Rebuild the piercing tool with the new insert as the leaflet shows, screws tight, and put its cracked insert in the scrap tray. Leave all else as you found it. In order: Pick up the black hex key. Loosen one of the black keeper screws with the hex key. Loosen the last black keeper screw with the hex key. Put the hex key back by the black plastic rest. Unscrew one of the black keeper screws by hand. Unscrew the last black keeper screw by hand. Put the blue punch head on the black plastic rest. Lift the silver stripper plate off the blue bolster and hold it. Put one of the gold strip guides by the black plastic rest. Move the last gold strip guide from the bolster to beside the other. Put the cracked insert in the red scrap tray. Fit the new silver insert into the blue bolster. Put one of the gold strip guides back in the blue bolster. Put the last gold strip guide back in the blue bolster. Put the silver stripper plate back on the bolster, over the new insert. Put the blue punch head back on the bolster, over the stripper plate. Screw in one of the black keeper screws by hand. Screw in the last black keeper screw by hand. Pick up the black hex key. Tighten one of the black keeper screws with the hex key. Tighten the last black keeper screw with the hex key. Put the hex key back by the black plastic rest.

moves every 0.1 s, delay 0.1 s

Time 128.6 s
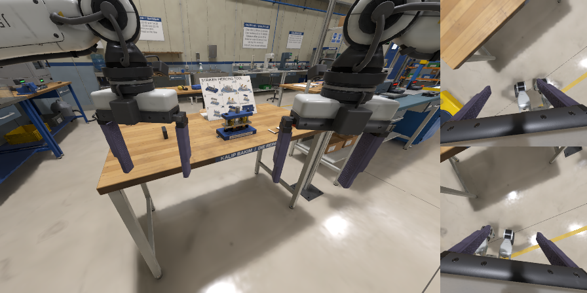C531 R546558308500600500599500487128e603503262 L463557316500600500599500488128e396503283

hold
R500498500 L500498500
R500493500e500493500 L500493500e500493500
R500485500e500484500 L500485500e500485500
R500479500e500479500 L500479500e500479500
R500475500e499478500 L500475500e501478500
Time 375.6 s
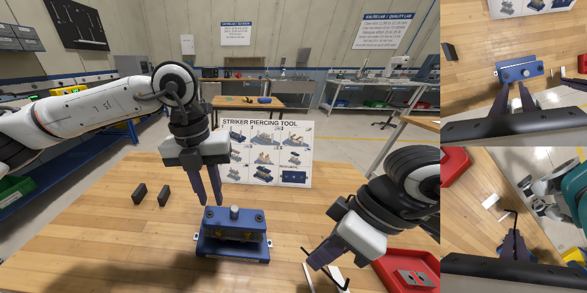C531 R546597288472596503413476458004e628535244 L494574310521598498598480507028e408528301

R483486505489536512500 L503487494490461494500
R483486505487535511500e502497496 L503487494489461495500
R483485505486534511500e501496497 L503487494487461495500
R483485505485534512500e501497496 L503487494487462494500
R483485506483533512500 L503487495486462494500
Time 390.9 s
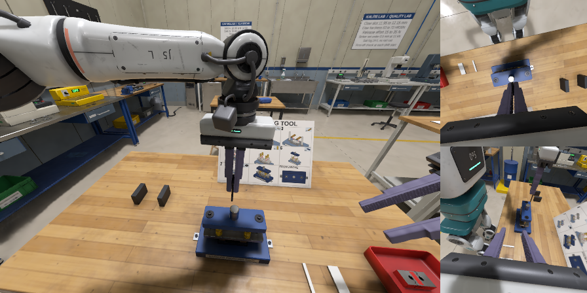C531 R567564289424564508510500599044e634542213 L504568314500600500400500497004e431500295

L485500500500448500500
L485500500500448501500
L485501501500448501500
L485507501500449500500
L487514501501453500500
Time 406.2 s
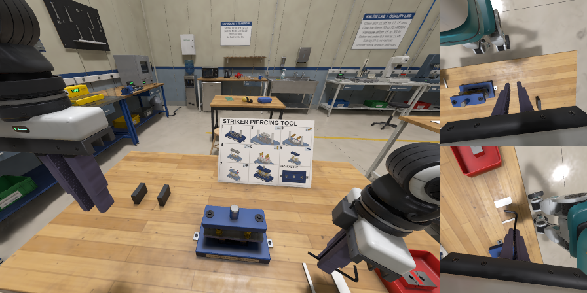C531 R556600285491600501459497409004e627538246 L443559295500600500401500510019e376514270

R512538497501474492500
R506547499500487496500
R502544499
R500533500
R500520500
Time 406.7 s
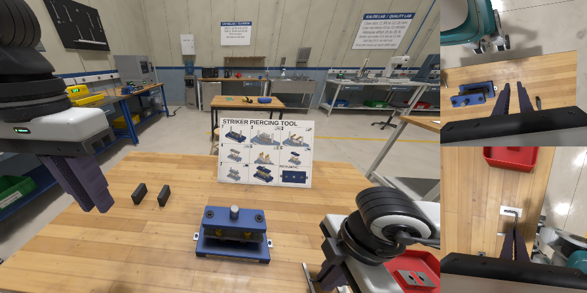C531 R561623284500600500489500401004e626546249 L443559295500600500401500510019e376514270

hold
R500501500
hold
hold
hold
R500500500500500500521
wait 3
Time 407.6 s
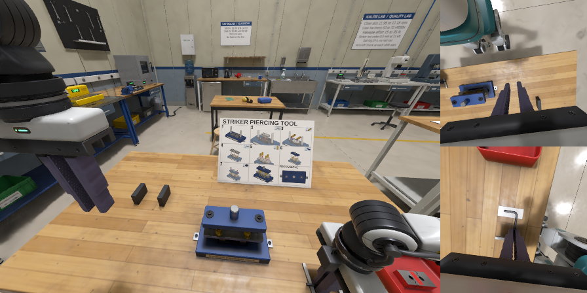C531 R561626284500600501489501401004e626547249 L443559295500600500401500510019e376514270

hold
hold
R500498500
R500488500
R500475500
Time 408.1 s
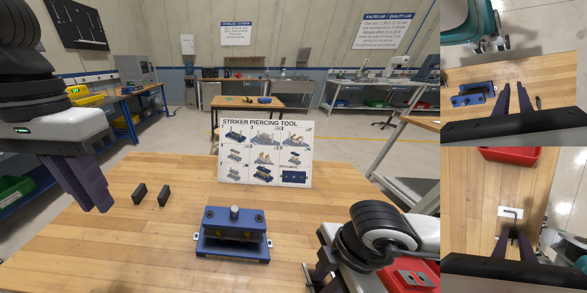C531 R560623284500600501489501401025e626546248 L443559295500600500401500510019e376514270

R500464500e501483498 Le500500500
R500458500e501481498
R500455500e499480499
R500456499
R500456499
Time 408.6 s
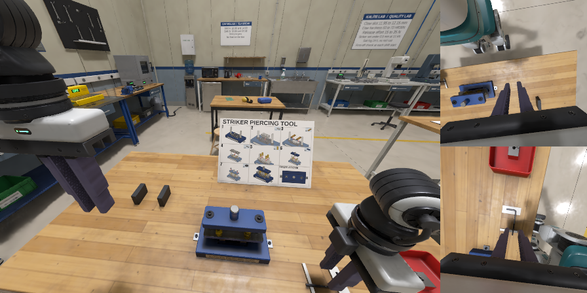C531 R561603284500600501489501401025e627536247 L443559295500600500401500510019e376514270

R500458500
R500467500
R500478500
R500489500
hold
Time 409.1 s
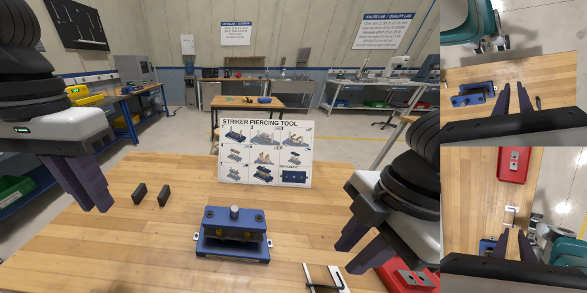C531 R561586284500600501489501401025e626531248 L443559295500600500401500510019e376514270

hold
hold
hold
hold
hold
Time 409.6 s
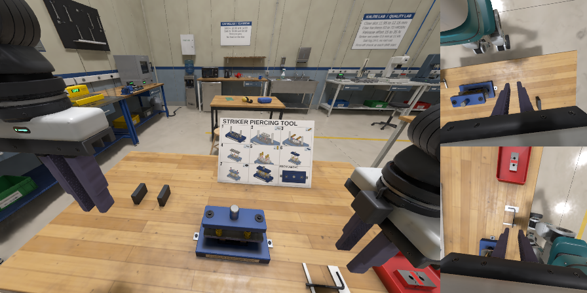C531 R561585284500600501489501401025e625531248 L443559295500600500401500510019e376514270

hold
hold
hold
hold
hold
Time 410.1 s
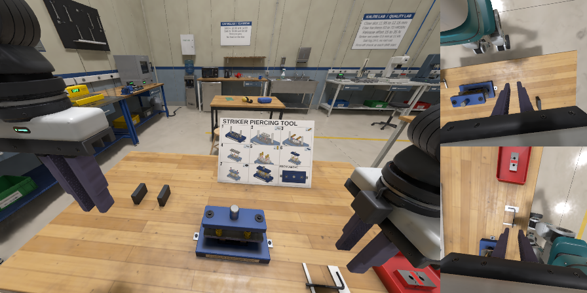C531 R561585284500600501489501401025e625531248 L443559295500600500401500510019e376514270

done
